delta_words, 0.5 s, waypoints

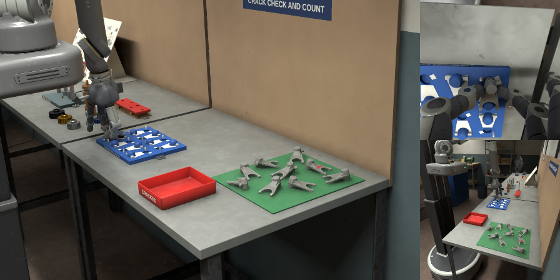R -351 617 1813, 4 100 6, -53 -3 85, 20, tips 0 -22 175, 30 100 175, 0 21 179, -30 100 175. Base. Camera 652, -2 34 94, 100 5 0

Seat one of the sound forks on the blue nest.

R down 2 tipaway 0 open 9t500493502i500500500m500502500r500500500 B500500500
